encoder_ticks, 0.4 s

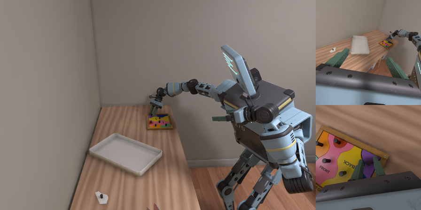R joints 88 86 -93 41 -30 59 -83, 387 -787 32, 51 16 -84, 30 -96 0, 29. L joints 99 45 -19 115 -75 79 -3, 455 161 474, 33 -87 -38, -94 -34 -5, 110. Torso joints 390. Base. Camera 1158 941 980, -39 -82 -41, -90 43 1
3054,3023,993,2511,1703,2719,1100,29,3179,2564,1831,3361,1195,2947,2016,110,390,0,0,2048

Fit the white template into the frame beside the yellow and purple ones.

3072,3042,1005,2536,1667,2725,1125,29,3178,2564,1832,3362,1195,2947,2016,110,390,0,0,2048
